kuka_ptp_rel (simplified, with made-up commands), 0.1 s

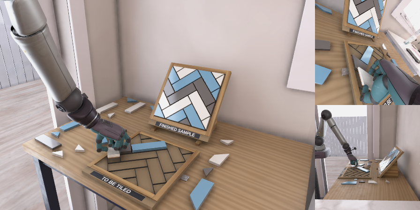R joints 49 42 30 121 63 -36 -47, 453 -214 35, 1 1 -100, 58 -81 0, 21, tips 17 22 107, 17 71 108, 6 45 63, -10 42 56, -22 42 51. Torso joints 735. Base. Camera -106 -632 501, 84 38 -40, 41 -91 0

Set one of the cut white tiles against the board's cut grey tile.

PTP_REL {A1 -0.22, A2 0.94, A3 -0.11, A4 -0.20, A5 -0.92, A6 -0.51, A7 0.84}
GRIP(5.9)
